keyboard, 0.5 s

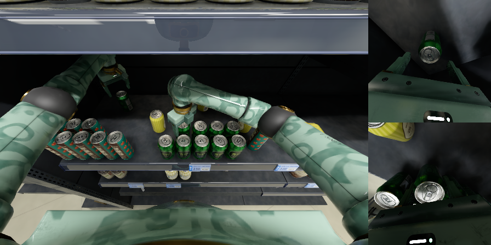R -6 432 327, 0 100 0, 71 0 70, 65. L -343 386 547, -14 98 15, -71 0 -71, 92. Base. Head 0 50. Camera 525, 0 77 64, 100 0 0

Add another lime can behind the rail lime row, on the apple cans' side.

R> d2 f14 s2 x10 L> d1 f49 w1
